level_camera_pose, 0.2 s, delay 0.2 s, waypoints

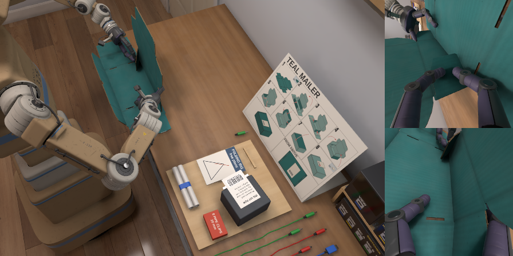R -182 1139 922, -9 49 87, 87 -39 31, 66, tips 0 -41 146, 0 41 146. L -263 1124 1099, 60 43 -68, -28 90 32, 12, tips 0 15 146, 0 -14 147. Base. Camera 1910, -1 84 55, 100 1 0
R455785481491549587587461531066t500500500i500500500 L434781525560543432472590532012t500500500i500500500 B500500500

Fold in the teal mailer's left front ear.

R454788480493550586586460530074t500490500i500498500 L411781538553542426475591534012
